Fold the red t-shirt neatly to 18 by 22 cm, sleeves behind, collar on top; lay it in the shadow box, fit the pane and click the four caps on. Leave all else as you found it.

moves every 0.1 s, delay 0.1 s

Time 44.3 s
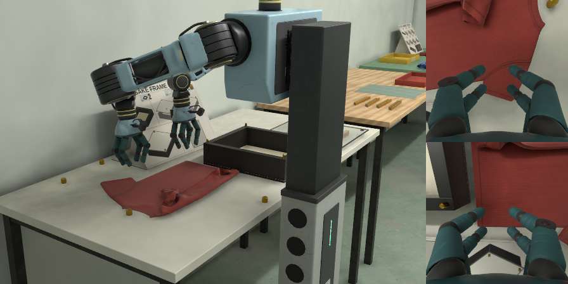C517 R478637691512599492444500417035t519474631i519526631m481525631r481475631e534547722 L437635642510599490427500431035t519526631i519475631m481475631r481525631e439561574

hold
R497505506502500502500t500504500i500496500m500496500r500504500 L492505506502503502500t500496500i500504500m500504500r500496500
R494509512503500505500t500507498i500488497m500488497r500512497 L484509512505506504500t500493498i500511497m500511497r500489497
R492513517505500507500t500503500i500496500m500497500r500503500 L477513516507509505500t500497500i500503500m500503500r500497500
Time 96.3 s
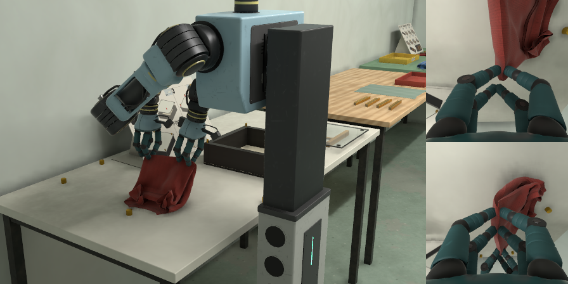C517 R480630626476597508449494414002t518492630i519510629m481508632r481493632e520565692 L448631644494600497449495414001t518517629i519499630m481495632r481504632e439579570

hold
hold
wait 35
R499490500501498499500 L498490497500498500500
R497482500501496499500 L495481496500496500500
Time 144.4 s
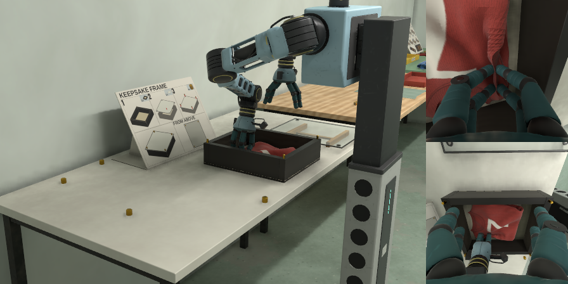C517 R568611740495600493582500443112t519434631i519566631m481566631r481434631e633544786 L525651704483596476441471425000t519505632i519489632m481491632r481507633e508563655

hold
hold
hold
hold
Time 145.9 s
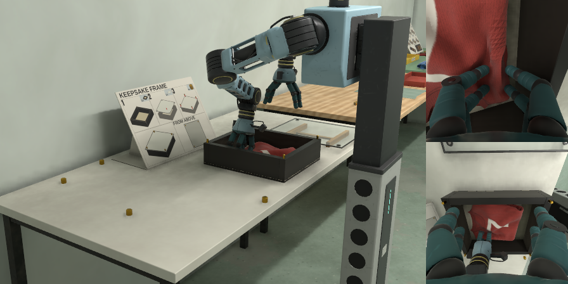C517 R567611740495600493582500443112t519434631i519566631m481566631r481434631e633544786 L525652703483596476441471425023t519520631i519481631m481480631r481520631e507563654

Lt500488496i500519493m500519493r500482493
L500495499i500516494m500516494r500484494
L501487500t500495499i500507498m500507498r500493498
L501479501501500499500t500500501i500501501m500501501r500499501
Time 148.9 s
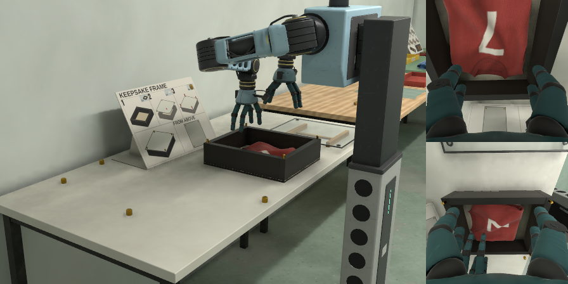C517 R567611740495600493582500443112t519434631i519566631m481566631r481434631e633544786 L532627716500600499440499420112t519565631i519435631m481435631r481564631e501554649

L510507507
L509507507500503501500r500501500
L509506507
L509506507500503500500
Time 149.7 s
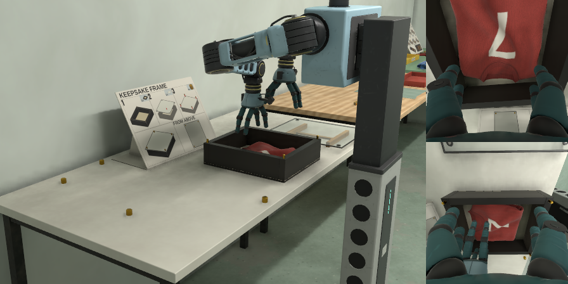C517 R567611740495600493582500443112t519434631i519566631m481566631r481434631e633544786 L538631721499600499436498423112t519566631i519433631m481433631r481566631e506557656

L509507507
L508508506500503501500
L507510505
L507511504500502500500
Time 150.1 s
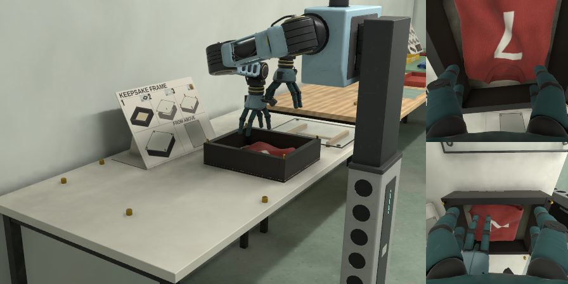C517 R568611740495600493582500443112t519434631i519566631m481566631r481434631e633544786 L540633724498600498434497425112t519566631i519433631m481433631r481566631e509558659

L507511504500502500500
L506511503500502500500
L505511503500502501500e508502509
L504512502
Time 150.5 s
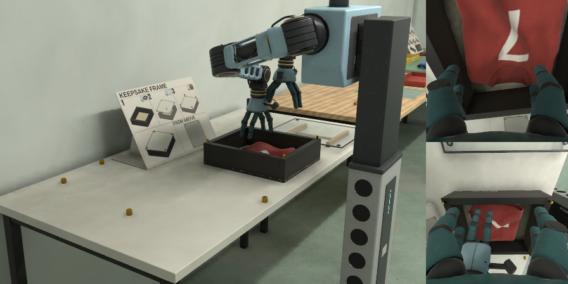C517 R567611740495600493582500443112t519434631i519566631m481566631r481434631e633544786 L542637726498600498432497427112t519566631i519433631m481433631r481566631e511560661

L503513501
L502513500
L501513499500500500500
L500513499
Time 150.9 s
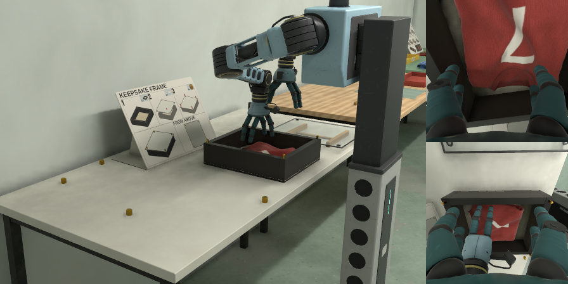C517 R568611740495600493582500443112t519434631i519566631m481566631r481434631e633544786 L543641727498600497431496427112t519566631i519433631m481433631r481566631e513562663

L500509499
L500505499
hold
hold
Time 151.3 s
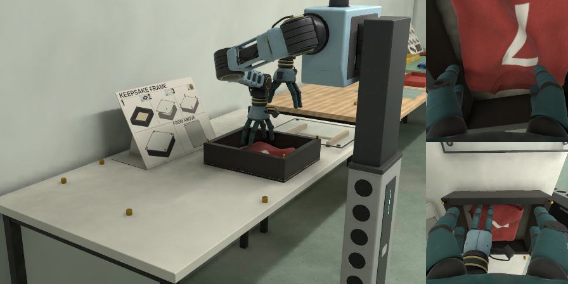C517 R567611740495600493582500443112t519434631i519566631m481566631r481434631e633544786 L543644727498600497431496427112t519566631i519433631m481433631r481566631e514563663

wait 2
L500502498
L500504498
L500506498
L500507498
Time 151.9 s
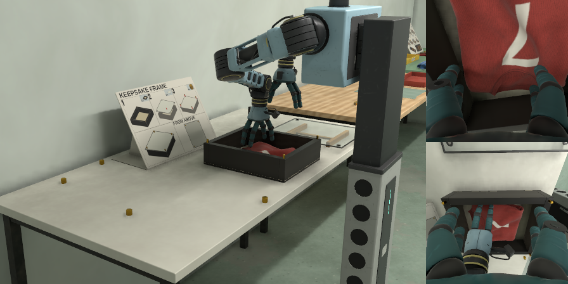C517 R567611740495600493582500443112t519434631i519566631m481566631r481434631e633544786 L543645727498600497431496427112t519566631i519433631m481433631r481566631e514563663

L500507498
L500507498
L500507498
L500507499
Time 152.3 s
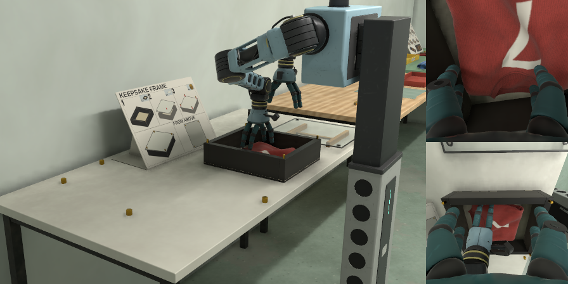C517 R567611740495600493582500443112t519434631i519566631m481566631r481434631e633544786 L543647726498600497431496427112t519566631i519433631m481433631r481566631e515564663

L500507499
L500507499
L500507499
L500507499
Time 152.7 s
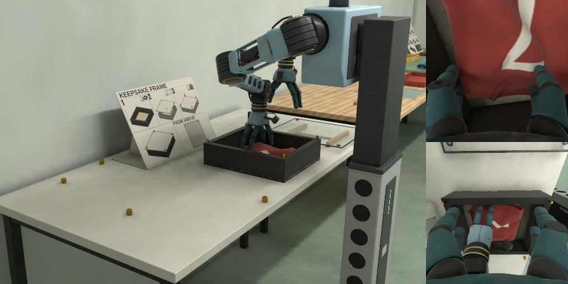C517 R567611740495600493582500443112t519434631i519566631m481566631r481434631e633544786 L543650726498600497431496427112t519566631i519433631m481433631r481566631e516566663

L500507498
L500507498
L500507498
L501506499500501499500
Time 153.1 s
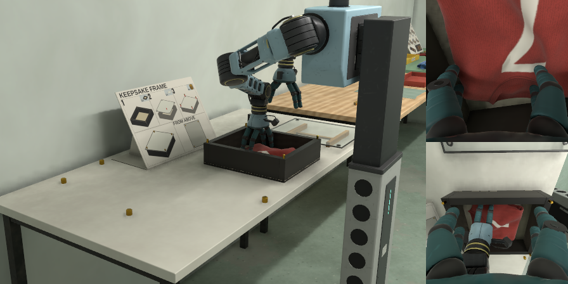C517 R567611740495600493582500443112t519434631i519566631m481566631r481434631e633544786 L543652726498600497431496427112t519566631i519433631m481433631r481566631e516567663

hold
hold
Lm500501500
Li500501500
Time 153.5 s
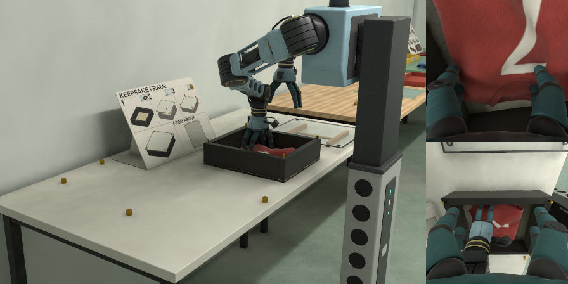C517 R567611740495600493582500443112t519434631i519566631m481566631r481434631e633544786 L543654726499600497431497428112t519566631i519433631m481434631r481566631e517568663

hold
L500500498t500499499i500502500m500502500r500499500
L499500498t500488499i500513500m500513500r500488500
L498500497t500488500
L497500496501499501500t500488500i500512500m500512500r500489500
L497499495t500488500i500512500m500512500r500489499
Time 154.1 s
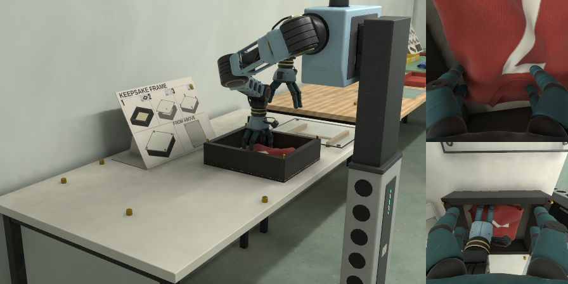C517 R568611740495600493582500443112t519434631i519566631m481566631r481434631e633544786 L543654726499600497431497428094t519555631i519445631m481444631r481556631e517568663

L497499495t500489500i500511500m500511500r500489500
L498499495t500495500i500505500m500505500r500491500
L497499495t500496500i500505500m500505500r500495500
L497499495t500492500i500511500m500511500r500490500
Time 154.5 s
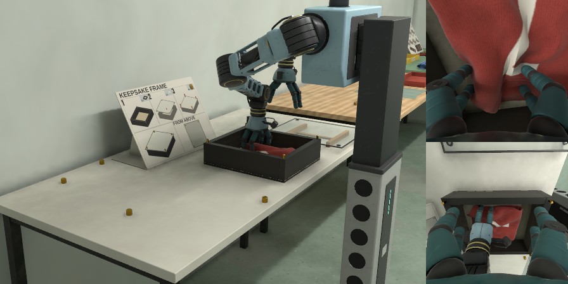C517 R567611740495600493582500443112t519434631i519566631m481566631r481434631e633544786 L542654725498600498431497427075t519545631i519454631m481454631r481545631e515567662

L497499495500499499500t500480498i500529497m500529497r500473497
L497499496501499499500t500473495i500540491m500540491r500461491
L497499496t500480496i500528493m500528493r500473493
L497499496t500487498i500514496m500514496r500487496
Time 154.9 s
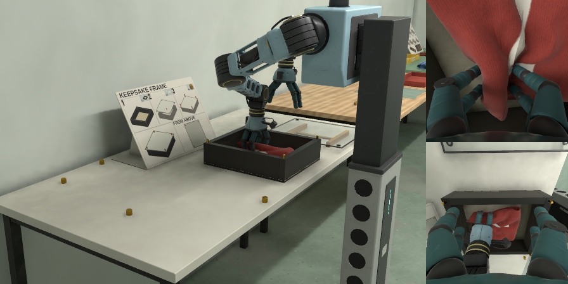C517 R567611740495600493582500443112t519434631i519566631m481566631r481434631e633544786 L541654724498600498432498427022t519522628i519484628m481485627r481516628e514567660

L497499495t500494501i500502501m500503501r500497501
L497499495t500497502i500498503m500500502r500500502
L497499495501499500500t500499501i500498502m500499502r500501502
L497499495i500499501
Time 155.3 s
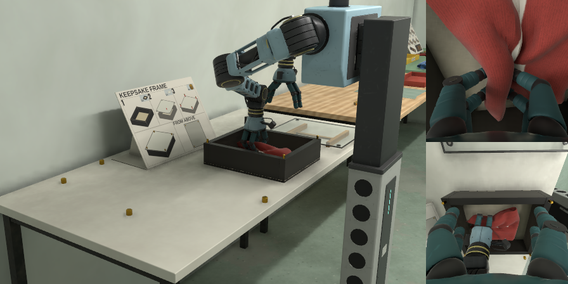C517 R567611740495600493582500443112t519434631i519566631m481566631r481434631e633544786 L540653723499600499432498427015t519516630i519486629m481486629r481516629e513567659

Lt500499501i500499501m500499501r500501501
Lt500500501i500499501m500499501r500501501
Li500499501m500499501
hold
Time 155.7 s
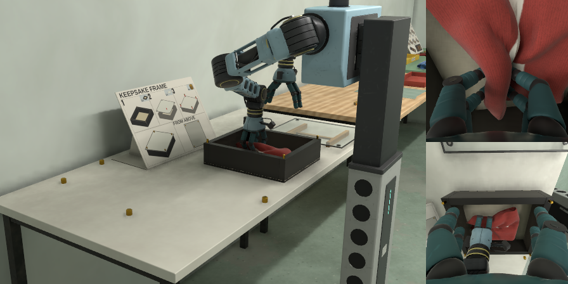C517 R568611740495600493582500443112t519434631i519566631m481566631r481434631e633544786 L539653722499600499433499426018t519517631i519483630m481483631r481518630e512567658

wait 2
Lt500504502i500496502m500496502r500504502
L501499500t500521505i500478505m500478505r500521505
L502499500500500499500t500538502i500459502m500459502r500540502
Lt500539498i500457498m500457498r500542498
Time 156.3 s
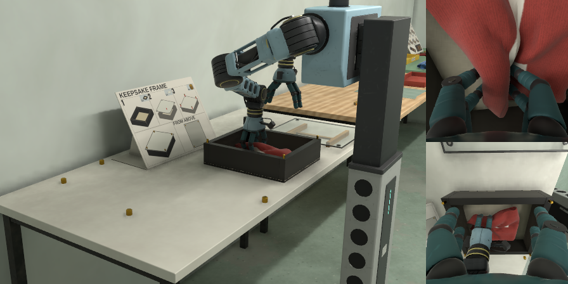C517 R567611740495600493582500443112t519434631i519566631m481566631r481434631e633544786 L539653722499600499433499426042t519530635i519471634m481471634r481529634e512567658

L502500500t500530495r500530496
hold
L502499501t500506498
Lt500501500
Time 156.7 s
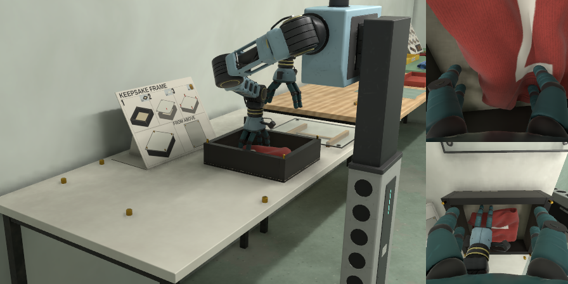C517 R567611740495600493582500443112t519434631i519566631m481566631r481434631e633544786 L540653723500600499433499426112t519566631i519435631m481435631r481565631e513567658

L502499501
hold
L502500500
L502499500
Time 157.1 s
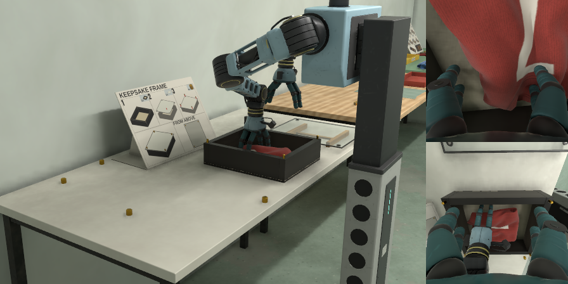C517 R567611740495600493582500443112t519434631i519566631m481566631r481434631e633544786 L540653723500600499433499426112t519566631i519434631m481435631r481565631e513567659

L502499501
hold
L502499501
hold
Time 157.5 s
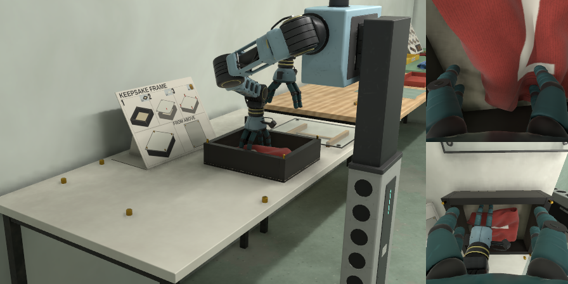C517 R567611740495600493582500443112t519434631i519566631m481566631r481434631e633544786 L541653724500600499433499426112t519566631i519434631m481435631r481565631e514567659

L502499500
L502500500
hold
L501500500
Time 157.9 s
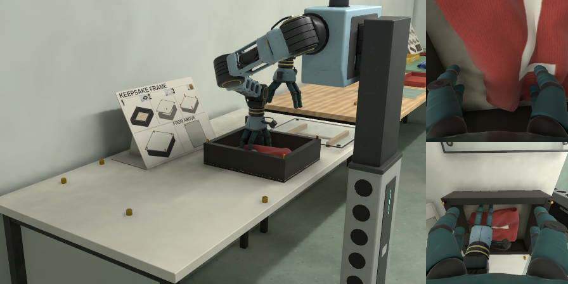C517 R567611740495600493582500443112t519434631i519566631m481566631r481434631e633544786 L541653724500600499433499426112t519566631i519434631m481435631r481566631e514567660

L501499501
L502499501
hold
L502499500
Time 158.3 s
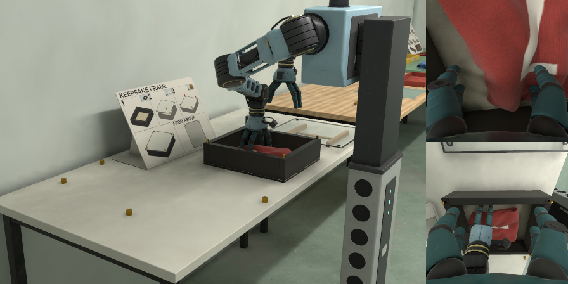C517 R567611740495600493582500443112t519434631i519566631m481566631r481434631e633544786 L542653725500600499433499426112t519566631i519434631m481435631r481566631e515568660

L502499500
L502499501
hold
L502499501
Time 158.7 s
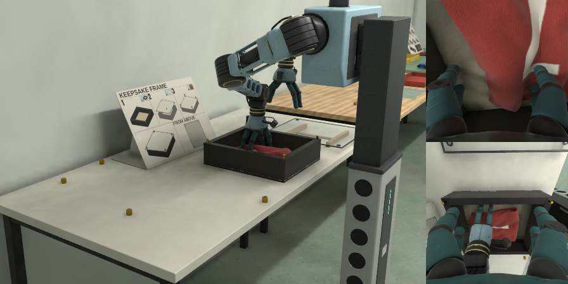C517 R567611740495600493582500443112t519434631i519566631m481566631r481434631e633544786 L542653725500600499433499426112t519566631i519434631m481435631r481566631e515568661

hold
L502499500
hold
hold
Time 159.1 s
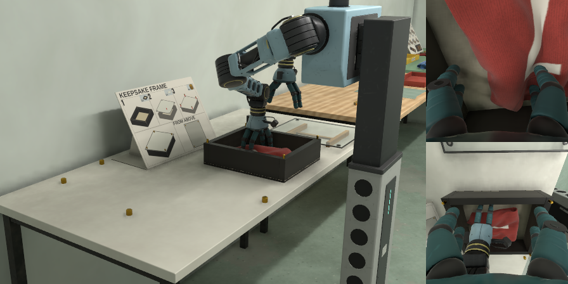C517 R567611740495600493582500443112t519434631i519566631m481566631r481434631e633544786 L543653726500600499433499426112t519566631i519434631m481435631r481566631e515568661

hold
L500491499t500494500i500506500m500506500r500494500
L500483499t500488500i500512500m500512500r500488500e494489501
L500476499t500489500i500512500m500511500r500489500
L500474498t500489500i500511500m500511500r500489500
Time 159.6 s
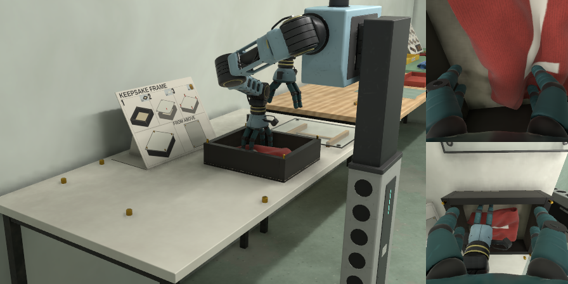C517 R567611740495600493582500443112t519434631i519566631m481566631r481434631e633544786 L543650726499600499433499426099t519557631i519442631m481442632r481558632e514565661

L500472499t500489500i500511500m500511500r500490500
L499473498t500489500i500511500m500511500r500489500
L498479496t500489500i500511500m500510500r500490500
L496486493500499499500t500489500i500511500m500510500r500490500
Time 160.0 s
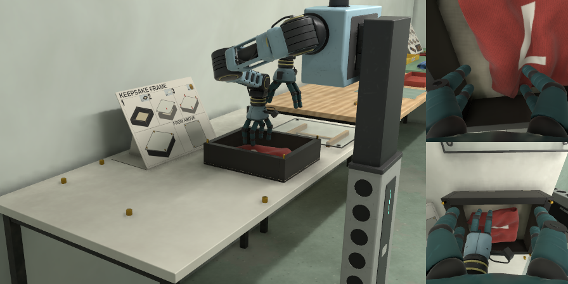C517 R567611740495600493582500443112t519434631i519566631m481566631r481434631e633544786 L542642726499600500433499426073t519544631i519455631m481455632r481546632e511561660

L494492491500498499500t500489500i500511500m500511500r500489500
L493495490t500488500i500511500m500511500r500489500
L493495490500497500500t500488500i500512500m500511500r500489500
L493495490t500488499i500512499m500512499r500488499
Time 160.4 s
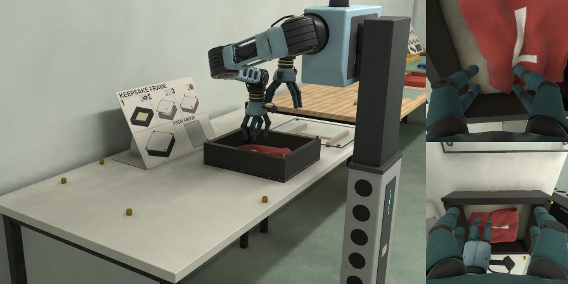C517 R567611740495600493582500443112t519434631i519566631m481566631r481434631e633544786 L541639724500600500434500425046t519529632i519467632m481467632r481534632e508560658

L493496490500497500500t500494499i500511499m500512499r500488499
L493497490t500496500i500506500m500506500r500494500
L493498489500497500500i500504500m500505500r500495500
L493500489500497500500t500494499i500508498m500508498r500492498
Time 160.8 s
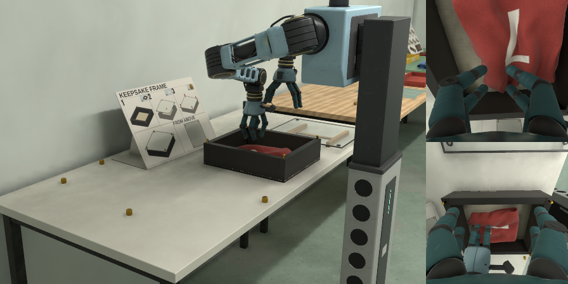C517 R568611740495600493582500443112t519434631i519566631m481566631r481434631e633544786 L538638721500600500436500423026t519521631i519478631m481478631r481522631e506560655

L492501489500497500500t500499500i500501500m500501500r500499500
L492501489500497500500m500500501r500499500
L492501489500497500500i500498501m500498501r500501501
L493501489500497500500
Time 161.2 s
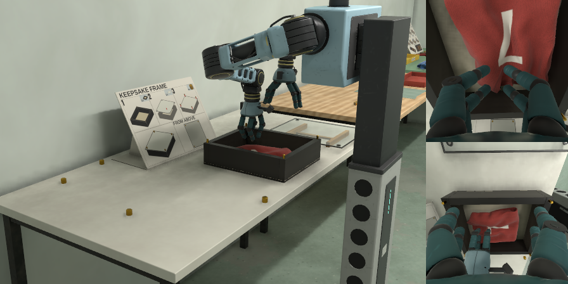C517 R567611740495600493582500443112t519434631i519566631m481566631r481434631e633544786 L536638718500600500439500421022t519519631i519481631m481480631r481519631e504560651

L493502489500497500500
L493502489500497500500
L493501489500497500500
L493501489500497500500e495497492
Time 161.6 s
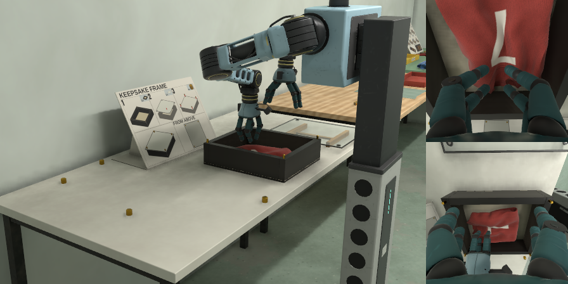C517 R567611740495600493582500443112t519434631i519566631m481566631r481434631e633544786 L534639715500600500441500419023t519519631i519480631m481480631r481519631e503560648

L495501492
hold
L499500497
hold
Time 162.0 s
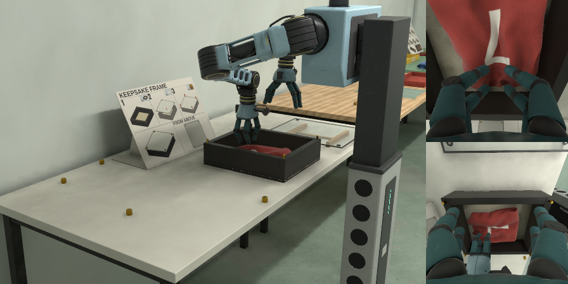C517 R567611740495600493582500443112t519434631i519566631m481566631r481434631e633544786 L532639712500600500443500418023t519519631i519480631m481480631r481519631e502559647

hold
L500502500499499501500
L500504502498499501500
L500506503498498502500
L500506504497498502500
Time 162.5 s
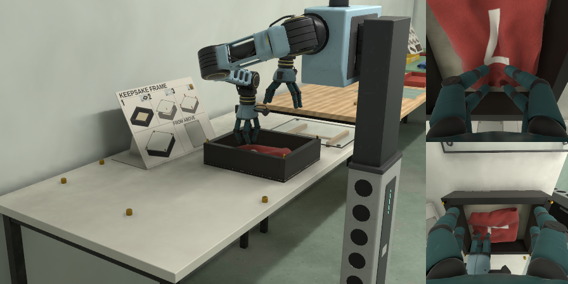C517 R567611740495600493582500443112t519434631i519566631m481566631r481434631e633544786 L532640713500600499444499417023t519519631i519480631m481480631r481519631e502559647

L500506504497498503500
L500506504497498503500
L500507504498498503500
L500507503498498502500
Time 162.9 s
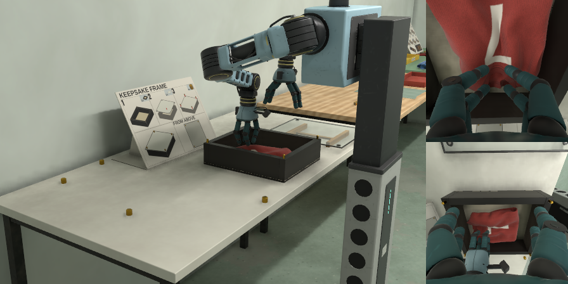C517 R567611740495600493582500443112t519434631i519566631m481566631r481434631e633544786 L532642714497600495446494416023t519519631i519480631m481480631r481519631e505560652

L501507504498498502500
L502507504497499502500
L504507505497501502500
L505507505
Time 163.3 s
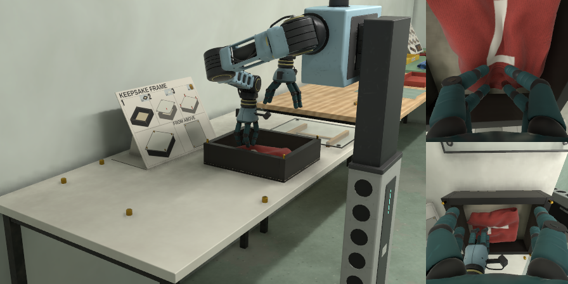C517 R567611740495600493582500443112t519434631i519566631m481566631r481434631e633544786 L532644716495600492447491416023t519519631i519480631m481480631r481519631e507562655

L505508505498502502500
L505508505498502502500
L506507505
L506506505499503501500
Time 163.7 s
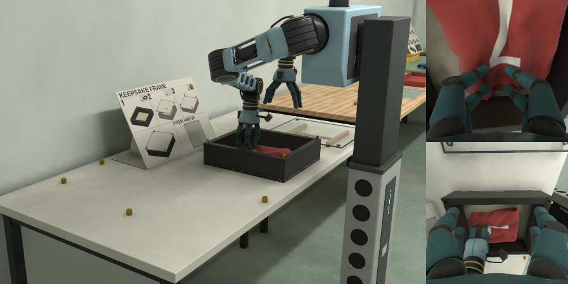C517 R567611740495600493582500443112t519434631i519566631m481566631r481434631e633544786 L533647718493599489446487417023t519519631i519480631m481480631r481519631e511563659

L507505506499503500500
L507504506499504500500
L508503506500504500500
L507503506500504500500
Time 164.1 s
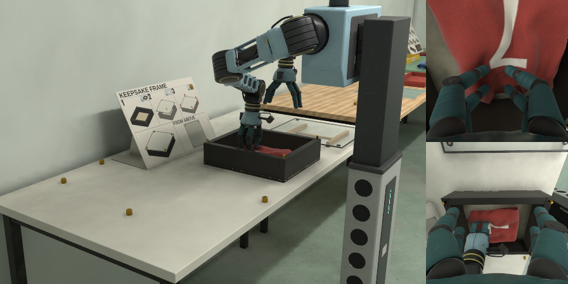C517 R567611740495600493582500443112t519434631i519566631m481566631r481434631e633544786 L535649720492599488443486419023t519519631i519480631m481480631r481519631e514564661

L508503506500504500500
L508503506500504499500
L508503506500504499500
L508502506500504499500
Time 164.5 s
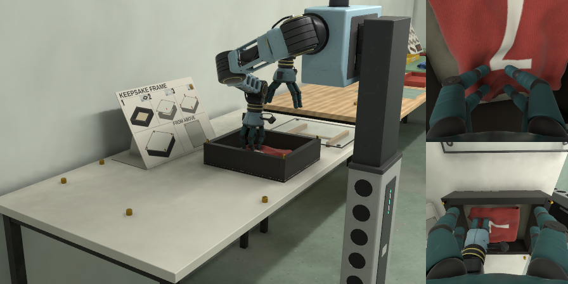C517 R567611740495600493582500443112t519434631i519566631m481566631r481434631e633544786 L538650722492599488439486422023t519519631i519480631m481480631r481519631e516565664

L505502504
hold
L501500500
hold
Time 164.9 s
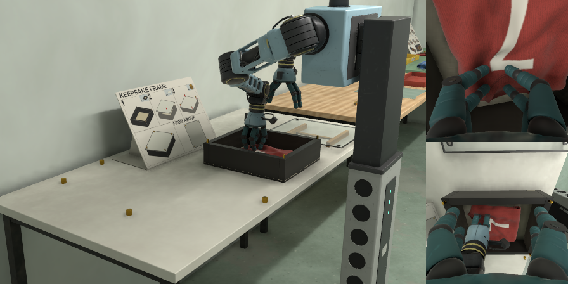C517 R567611740495600493582500443112t519434631i519566631m481566631r481434631e633544786 L539651724493599488437486424022t519519631i519481631m481480631r481519631e518566665

hold
L500491499t500504500i500496500m500497500r500503500
L500483498t500515500i500483500m500485500r500515500
L500476498t500526500i500468499m500474500r500527500
L500474496t500534500i500464500m500465500r500535500e489485498
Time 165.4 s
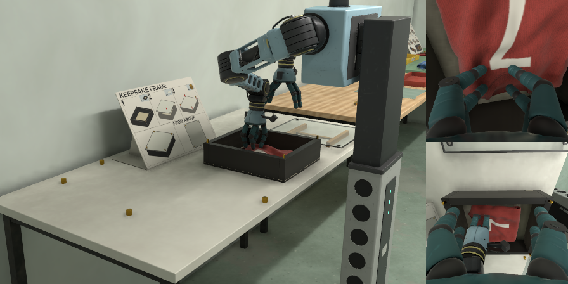C517 R567611740495600493582500443112t519434631i519566631m481566631r481434631e633544786 L539647724492599488437486424051t519533632i519466632m481468632r481532632e516564664

L499474492501500500500t500531500i500467499m500466499r500534499
L498476487502499499500
L498477483503498498500t500510499
L498477481504497498500
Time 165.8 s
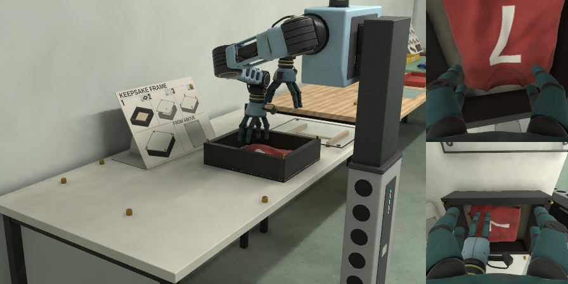C517 R568611740495600493582500443112t519434631i519566631m481566631r481434631e633544786 L539639721493599490437488423112t519564632i519435631m481436631r481564631e511560661

L498477481504497498500
L499478481503497498500r500501500
L499480479503497498500
L499482477503497498500
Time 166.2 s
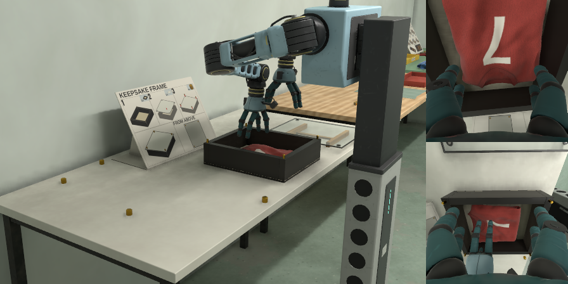C517 R567611740495600493582500443112t519434631i519566631m481566631r481434631e633544786 L538633716495600494439492421112t519566631i519433631m481434631r481566631e506557656

L499484475503498497500
L499485474503498497500
L499486473503498497500
L499487474503498498500
